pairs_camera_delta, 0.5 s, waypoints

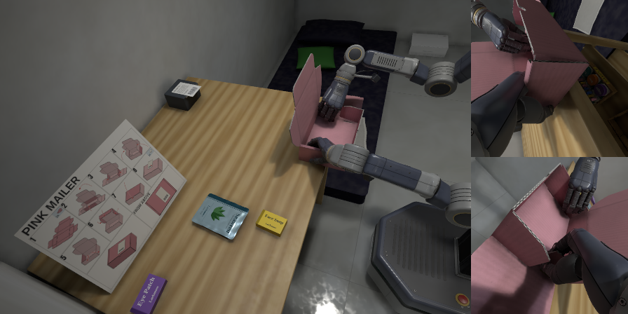R 370 -157 1142, -10 59 80, -42 71 -57, 0, tips 20 43 122, 20 55 127, 5 51 124, -12 48 120, -27 47 109. L 271 14 1013, -47 41 78, -35 73 -59, 6, tips 11 -47 122, 21 -69 125, 4 -69 124, -12 -69 121, -27 -77 109. Base. Camera 1613, -14 -64 -76

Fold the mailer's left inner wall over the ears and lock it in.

R: position x=+7 y=+7 z=+17 rotation rx=+0.6 ry=+1.7 rz=-1.0 grip=+1 thumb thumb_x=+1 thumb_y=+31 thumb_z=-18 index index_x=-2 index_y=-26 index_z=-12 middle middle_x=+0 middle_y=-10 middle_z=-5 ring ring_x=+1 ring_y=-3 ring_z=-1 little little_x=+0 little_y=+0 little_z=+0 | L: position x=+5 y=+15 z=+21 rotation rx=-0.1 ry=+0.1 rz=+1.4 grip=-6 thumb thumb_x=+5 thumb_y=-4 thumb_z=-1 index index_x=+0 index_y=-4 index_z=+1 middle middle_x=+0 middle_y=-1 middle_z=+1 ring ring_x=+0 ring_y=+1 ring_z=+0 little little_x=+0 little_y=-2 little_z=+0
